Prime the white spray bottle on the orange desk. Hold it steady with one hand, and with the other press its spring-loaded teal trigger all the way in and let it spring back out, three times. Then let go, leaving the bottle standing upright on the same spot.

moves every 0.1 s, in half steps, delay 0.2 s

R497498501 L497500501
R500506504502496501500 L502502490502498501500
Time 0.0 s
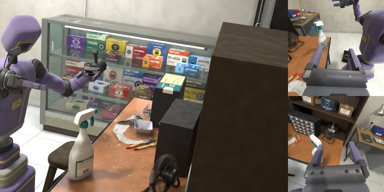C519 R430594527599512494499465406068e346625511 L450615634475509404404510526068e420647684

R508518508503492503500 L509506474504496500460
R516536513508486508500 L520514448506490501460
R524554521511478509500 L533522423510486502460
R526564525513474510500 L542524409514484504461
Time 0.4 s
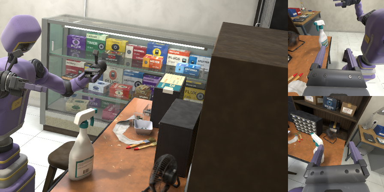C519 R432597528599514499504467406068e346626511 L452616630477511403403509524047e420647683

R528568525515472511500 L543526405514482504500
R527568527514472513500 L543526405514480504500
R528566530512472512500 L541526406514480502500
R530564531512470512500 L541526406514480502500
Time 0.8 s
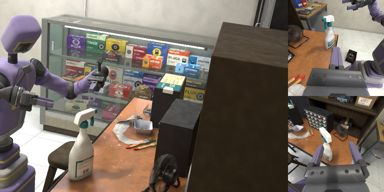C519 R438611534596521520525478406068e345628511 L461622610488520403401504513000e427647677

R530564531514470513500 L539526406514480504500
R532560531514472513500 L536522407512482503500
R531550533513474510500 L534520412513482501500
R527538527509480508500 L524516430510486502500
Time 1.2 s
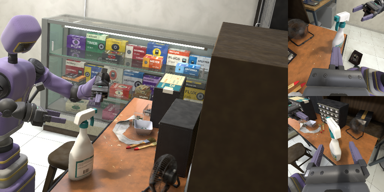C519 R446626540586526543547491412068e349624509 L471628588501531405400501500000e434646665

R520522520506488507500 L514510454506490501500
R510508513 L506504476504494500500
R500500509500498500500 L501500492
hold
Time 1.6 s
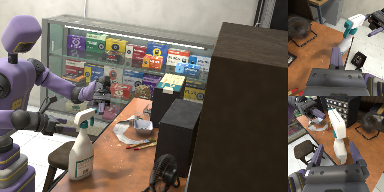C519 R452634545579527555558500418068e359615507 L476632574508537408400500491000e439643654

hold
R497496503
hold
hold
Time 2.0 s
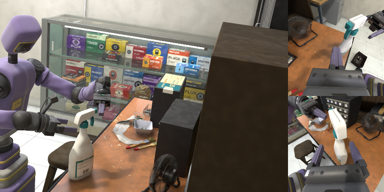C519 R452634545578527556558500419068e360614507 L476632574509538408400500491000e440643653

L496498505
hold
hold
R498498504500500500482 L497498501
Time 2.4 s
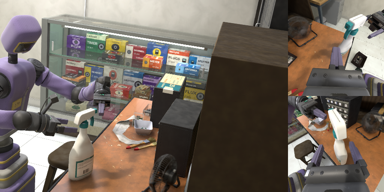C519 R452634545578527556558500419068e360614507 L476632574509538408400500491000e440643653

R514508508 L493502491
R531518514 L490506478
R543522521 L490508467e498508469
R545520526 L490510463
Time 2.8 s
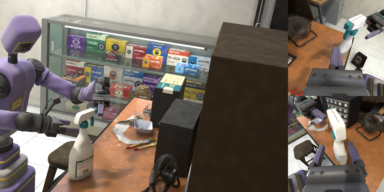C519 R455636546578527556558500419055e363612506 L475632572509538408400500491000e440643653

R532512522 L487510464
R517506516500500500460 L487508470
R507500509500500500460 L489504480
R502498505500500500464 L494502489
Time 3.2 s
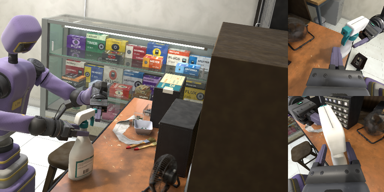C519 R464640550578528556558500419043e374611507 L473635564509538408400500491000e439645647

L497500497
hold
hold
R498500504 L492498494
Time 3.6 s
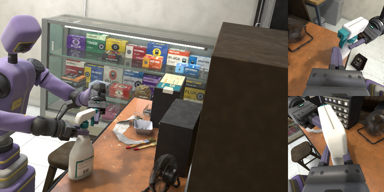C519 R465640551578528556558500419030e376612507 L472635561509538408400500491000e439645645

R499502506 L483498484
R501504507 L477498477
R504506511 L473500471
L476498474
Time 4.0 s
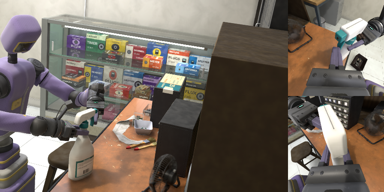C519 R464640551578527556558500419030e376612507 L471635559509538408401500490000e439645644

R506506511 L483498484
R499498502500500500500 L499498502500500500510
L500498504500500500505
hold
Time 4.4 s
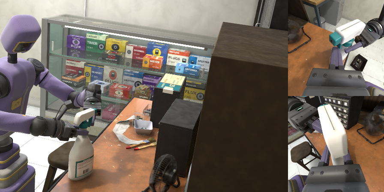C519 R464640550578527556558500419030e376612507 L469636557510538408401500489000e439645642

hold
hold
R504500511 L490500493
R505502513 L491500492497504501500
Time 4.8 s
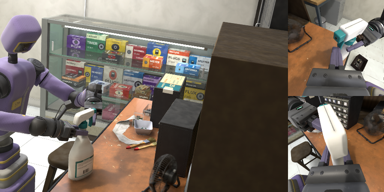C519 R464640550578527556558500418030e375612507 L470636557511538408401501488000e439645643

R505502513 L489498491
R506502516 L489498491498504499500
R505502518500498500500 L489498491
R505502518 L489496491497504501500
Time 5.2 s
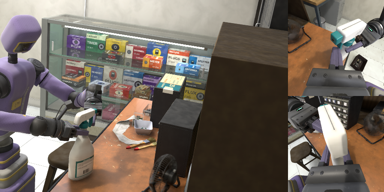C519 R464640550579527555558500418030e375612507 L469636557511538408401500489000e439645642

hold
R499498502500500500500 L498498504500500500500
hold
L493500497
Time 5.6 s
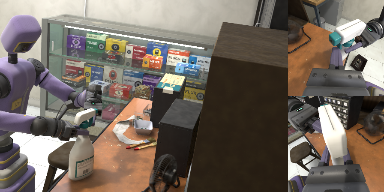C519 R465640551579527555558500418030e376612507 L469636557510538408401500489000e439646642

hold
hold
R501498507 L491502496496512500500
L492504494491522500500
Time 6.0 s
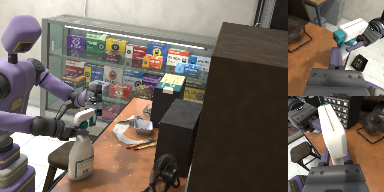C519 R464640550579527555558500418030e375612507 L470636557511538408401501488000e439645643

L492506492488530503500
L491508492486536503500
R503498508 L490508489484538502500
R502500510 L489506486486536503500
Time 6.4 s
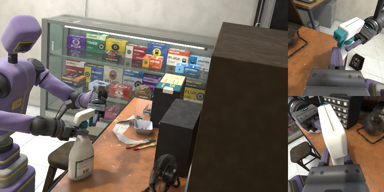C519 R464640550579528555557500418030e375612507 L470636557495531405400499505000e439645641

R502500510 L487502485487530501500
R502500512500498500500 L486502487489524500500
R502500512 L486502487496516500500
R503500514 L485500489
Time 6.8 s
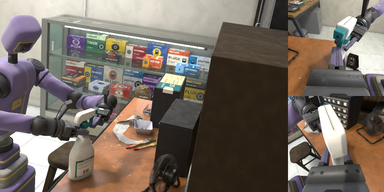C519 R465640551579527555557500418030e376612507 L470637556472520406404500528000e439643634

hold
R503500514500496500500 L487500490
hold
hold
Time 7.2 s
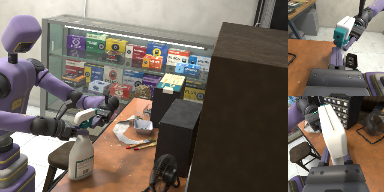C519 R465640551579527555557499418030e376612507 L469637555468519407405500533000e440641632

R502500512 L494500498
R500500511 L499500506
R499498508 L507498514
R496498505 L512498518
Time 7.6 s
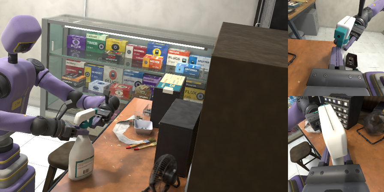C519 R465640551579527555558499418030e376612507 L470637556468519407406500533000e440640632

L508498517
L503498512
L495498502498500499500
L485498489
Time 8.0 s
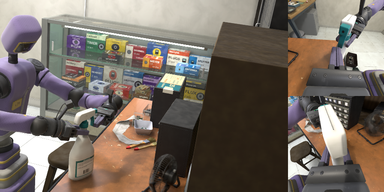C519 R464640551578527556558499419030e376612507 L472637559467519407406500533000e441639633

R499498506 L479498484
R502500510 L477500483
R504500511 L479498482
R506500511 L482498486
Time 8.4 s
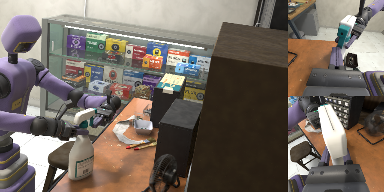C519 R464640551578527556559499419030e375612507 L470637557468519407406500533000e440640633

L485498489
R505500513
L486500492
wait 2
R502500510 L493498497
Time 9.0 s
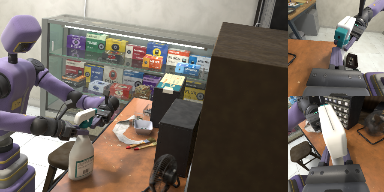C519 R464640551578528556558499419030e376612507 L469637555468519407405500532000e440641632

R500500509 L499498506
R499498506 L506498516
R497498503 L509496519
L508498517
L503498512
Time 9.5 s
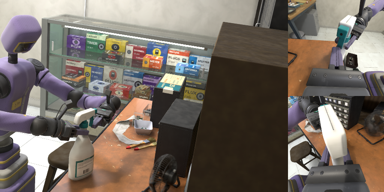C519 R464640551578527556558499419030e376612507 L471637557468519407406500533000e440640633

L495498502
R497498503 L484498491
R499498506 L479498484
R502500510 L478500481
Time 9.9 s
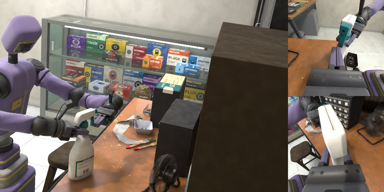C519 R464640551578527556559499419030e376612507 L472637559467519407406500533000e441639633

R504500511 L479498482
R503500512 L482498486
R505500513 L485498489
L486498492
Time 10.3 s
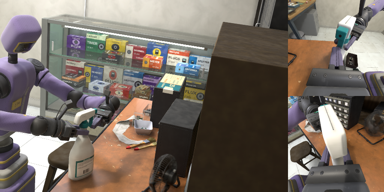C519 R464640551578527556558499419030e376612507 L470638555468519407406500533000e440640632

hold
L487498490
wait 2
R502500512 L494498499
R500500509 L502498512
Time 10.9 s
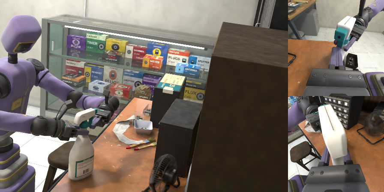C519 R464640551578527556558499419030e376612507 L469637555468519407405500532000e440641632

R498498506 L512496523
R497498503 L517496527
R498496504 L514498528
L511494531
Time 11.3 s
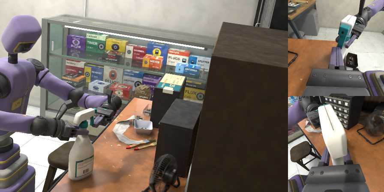C519 R464640551578527556559499419030e375612507 L472637558467519407406500533000e441639633

L510492537
R495494502500500500538 L511490544500500500540
L511488546500500500540
L508488547500500500540
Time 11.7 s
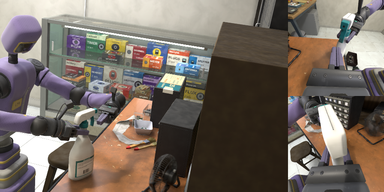C519 R464640551578527556559499419030e376612507 L476637565467519407406500533000e442638636

L508490547500500500540
R498496499 L509490545500500500540
R488494493 L508490541500500500538
R470488483 L506490535
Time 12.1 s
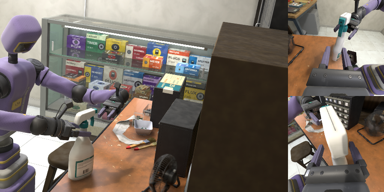C519 R464640551578527556559499419068e375611507 L479634575467519407406500533037e443636641

R449480467 L502492525
R430472454 L497496516
R421468450 L497498507
R424470454500500500500 L497498503
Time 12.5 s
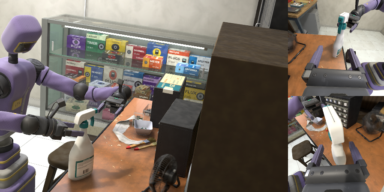C519 R456637545578527556559499419068e368611506 L481633581468519407406500533068e444635644

R440480463e448574519
R458488475
R478492490
hold
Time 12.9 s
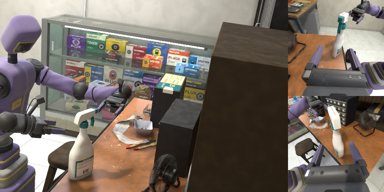C519 R442632535578527556558499419068e350626509 L481633582468519407406500533068e444634644

hold
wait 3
R494496504 L492498503
R493496506
hold
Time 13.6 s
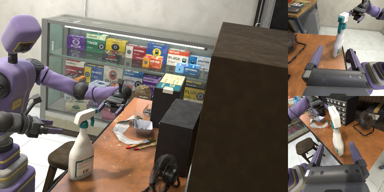C519 R441631534578527556559499419068e348629511 L481633582468519407406500533068e444634644

hold
hold
hold
hold
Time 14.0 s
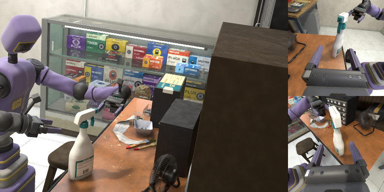C519 R440631535578527556559499419068e348629511 L480633582468519407406500533068e444635645

hold
hold
hold
hold
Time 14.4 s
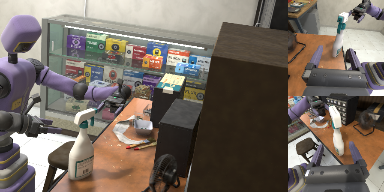C519 R440631535578527556559499419068e348629511 L480633582468519407406500533068e444635645

hold
